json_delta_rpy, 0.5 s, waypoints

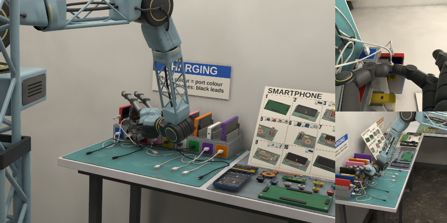R 815 -212 100, 66 74 -6, 10 0 100, 4, tips 0 -16 159, 30 95 176, 0 12 161, -30 95 176. Camera -938 -542 495, 97 10 -20, 12 -99 5

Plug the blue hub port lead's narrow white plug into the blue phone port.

{"arm": {"position": {"x": 6.9, "y": -1.7, "z": 0.4}, "rotation": {"roll": -0.3, "pitch": -1.0, "yaw": 0.6}, "grip": 0.00, "thumb": {"thumb_x": 0.0, "thumb_y": 14.1, "thumb_z": -9.2}, "index": {"index_x": 0.0, "index_y": -0.5, "index_z": -0.4}, "middle": {"middle_x": 0.0, "middle_y": -21.8, "middle_z": -14.2}, "ring": {"ring_x": 0.0, "ring_y": -1.0, "ring_z": 0.0}}}
